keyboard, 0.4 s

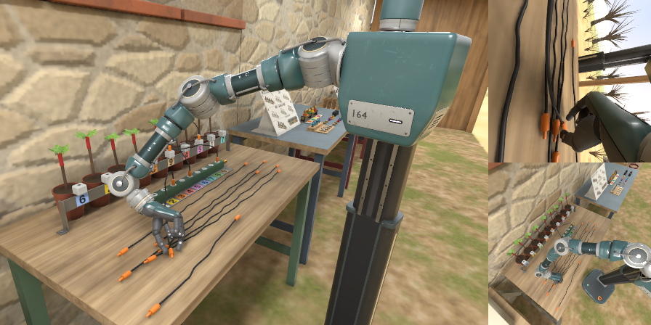R -173 538 682, 23 80 -55, 94 -4 34, 10, tips 15 29 124, 16 64 126, 6 44 74, -10 40 66, -21 39 60. Base. Camera 558, 2 37 93, 100 -6 0

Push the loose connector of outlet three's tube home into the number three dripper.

> f6
